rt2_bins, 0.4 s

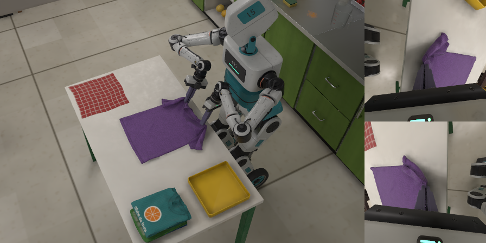R 377 -120 861, 43 0 -90, -88 23 -42, 3. L 375 76 862, 43 0 -90, 85 34 40, 3. Base. Camera 1108 1270 2557, -29 -57 -77, -89 46 -1

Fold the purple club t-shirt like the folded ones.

0 119 128 106 127 116 128 255 120 128 106 128 115 128 255 128 128 128
